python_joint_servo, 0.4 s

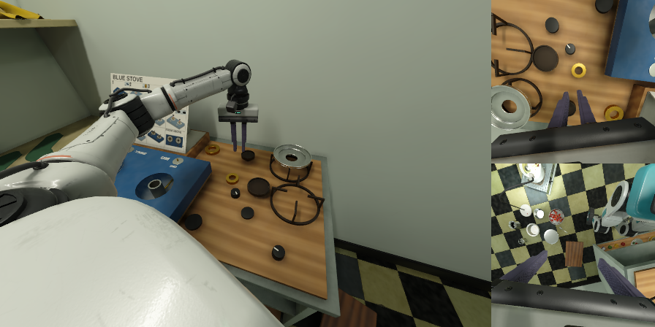R joints 114 103 -83 141 -69 113 -139, 220 -381 211, 0 0 -100, 0 100 0, 128. L joints 83 57 -73 79 84 -101 59, 515 407 145, -1 0 -100, -62 79 1, 20. Torso joints 361. Base. Head 40 41. Camera 134 54 518, 57 48 -66, 64 -76 0
right.servo_j([1.986, 1.800, -1.451, 2.454, -1.209, 1.968, -2.419])
right.gripper.move(0.128)
left.servo_j([1.453, 0.998, -1.265, 1.377, 1.467, -1.768, 1.025])
left.gripper.move(0.020)
torso.move(0.361)
base.move(0.000, 0.000, 0.000)
head.move(0.700, 0.720)

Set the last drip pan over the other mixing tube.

left.servo_j([1.495, 0.674, -1.278, 1.032, 1.388, -1.751, 0.997])
